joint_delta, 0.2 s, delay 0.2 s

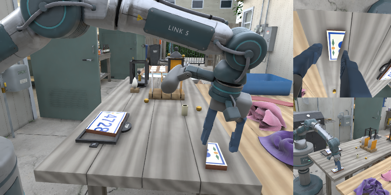R joints -1 54 52 13 81 -75, 726 63 53, -12 22 -97, -94 29 19, 55. Torso joints 83. Base. Camera 586 -411 310, -5 96 -29, 100 5 0

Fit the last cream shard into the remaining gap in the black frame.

R496517496497488508500
